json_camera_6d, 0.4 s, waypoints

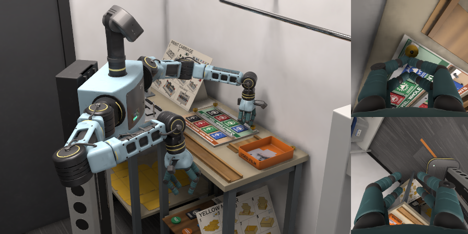R 28 219 1433, 19 90 39, -95 7 29, 30, tips 19 -23 131, 19 23 131, -19 23 131, -19 -23 131. L 335 33 2174, 1 89 45, -49 40 -78, 0, tips 18 3 121, 19 -7 127, -19 -6 124, -19 6 124. Base. Camera 1018, -2 -90 -44
{"right": {"position": [0.028, 0.219, 1.433], "rotation": [-0.237, 0.429, -0.872, -0.954, 0.070, 0.293], "gripper": 0.030, "thumb": [0.019, -0.023, 0.131], "index": [0.019, 0.023, 0.131], "middle": [-0.019, 0.023, 0.131], "ring": [-0.019, -0.023, 0.131]}, "left": {"position": [0.335, 0.033, 2.174], "rotation": [0.870, 0.213, -0.444, -0.492, 0.395, -0.775], "gripper": 0.000, "thumb": [0.018, 0.003, 0.121], "index": [0.019, -0.007, 0.127], "middle": [-0.019, -0.006, 0.124], "ring": [-0.019, 0.006, 0.124]}, "base": [0.000, 0.000, 0.000]}

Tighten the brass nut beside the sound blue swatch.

{"right": {"position": [0.028, 0.218, 1.433], "rotation": [-0.236, 0.430, -0.871, -0.954, 0.068, 0.292], "gripper": 0.030, "thumb": [0.019, -0.023, 0.131], "index": [0.019, 0.024, 0.131], "middle": [-0.019, 0.023, 0.131], "ring": [-0.019, -0.023, 0.131]}, "left": {"position": [0.343, 0.036, 2.165], "rotation": [0.887, 0.183, -0.424, -0.461, 0.401, -0.792], "gripper": 0.045, "thumb": [0.019, 0.034, 0.132], "index": [0.019, -0.027, 0.132], "middle": [-0.019, -0.027, 0.131], "ring": [-0.019, 0.027, 0.131]}, "base": [0.000, 0.000, 0.002]}
